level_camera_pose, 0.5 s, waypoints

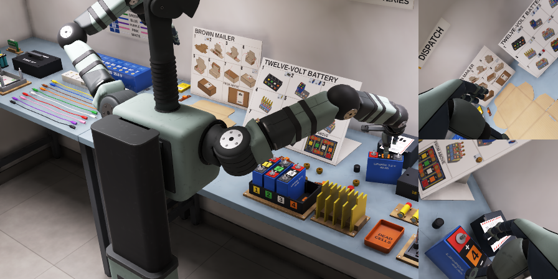R 519 968 1561, 0 100 1, 30 -1 95, 51, tips 13 8 105, 20 71 106, 5 71 106, -8 34 55. L -183 687 1855, 0 100 0, -63 0 -77, 81, tips 13 10 103, 18 -89 104, 3 -89 105, -11 -90 102. Base. Camera 1087, -3 50 87, 100 6 0
R630742640500600501530499595051t500500500i500500500m500500500r500500500 L454672714500600500437500423081t500500500i500500500m500500500r500500500 B500500500

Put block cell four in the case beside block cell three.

R630748640500600501531499595054t500498500i500501500m500502500
